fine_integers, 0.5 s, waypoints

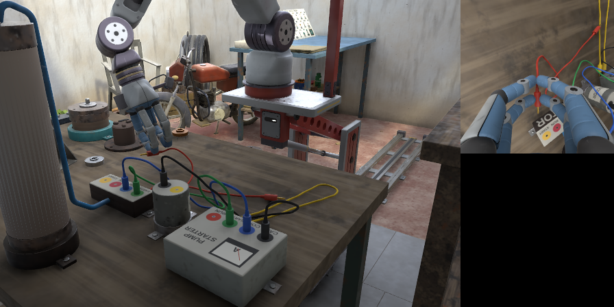R 837 61 78, -6 39 -92, 36 87 35, 0, tips 19 -7 146, 18 6 146, -18 11 146, -18 -11 146. Camera 1405 703 395, -73 -57 -38, -61 80 -1
83694,6072,7759,-5283,-29056,-5765,0,1872,-709,14598,1842,620,14551,-1842,1103,14624,-1842,-1086,14616

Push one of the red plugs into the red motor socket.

82684,5713,5671,-796,-30557,-2196,0,1871,-588,14475,1842,380,14441,-1842,719,14423,-1842,-687,14444
